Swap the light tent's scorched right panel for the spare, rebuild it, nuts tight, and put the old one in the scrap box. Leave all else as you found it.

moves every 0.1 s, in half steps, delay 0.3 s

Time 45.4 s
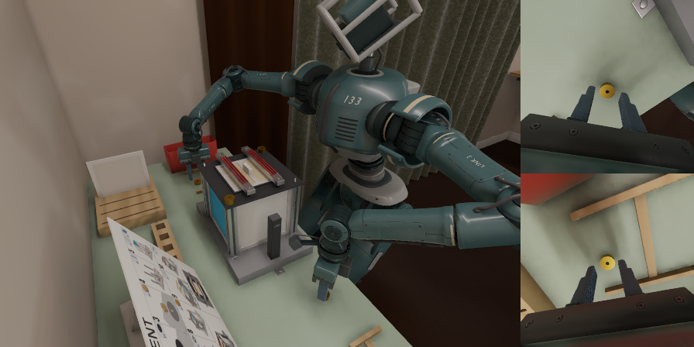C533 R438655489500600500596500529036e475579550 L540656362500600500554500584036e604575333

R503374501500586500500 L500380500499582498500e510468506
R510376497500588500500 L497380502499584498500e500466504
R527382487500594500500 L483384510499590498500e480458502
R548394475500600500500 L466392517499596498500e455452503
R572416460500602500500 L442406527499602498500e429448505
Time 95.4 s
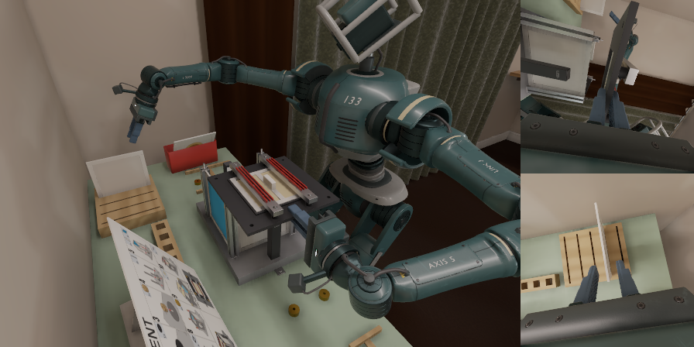C533 R388612469456587477451498587030e468571530 L515603368453500588500400500008e612581335

hold
hold
R493518500500502500490
R486538499
R487548498500502500500
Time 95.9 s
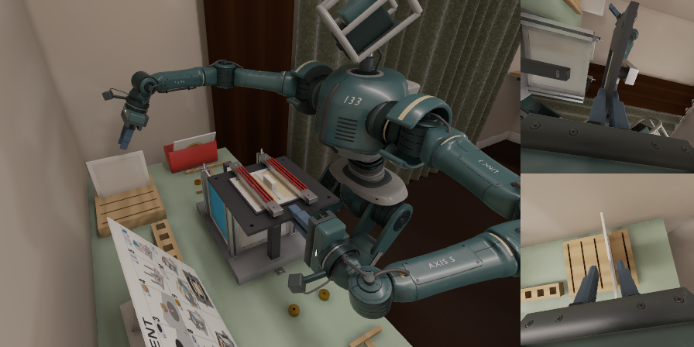C533 R385614467456587476452500588030e467572527 L515603368453500588500400500008e612581335

R491544501
R496538500500502500500
R498532501
R500520500
hold
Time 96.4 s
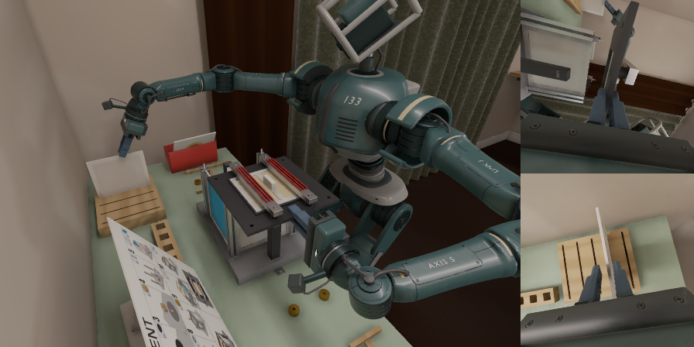C533 R383625467456587477453500588020e466577525 L515603368453500588500400500008e612581335

hold
R502498499500500500480
hold
R500500500
hold
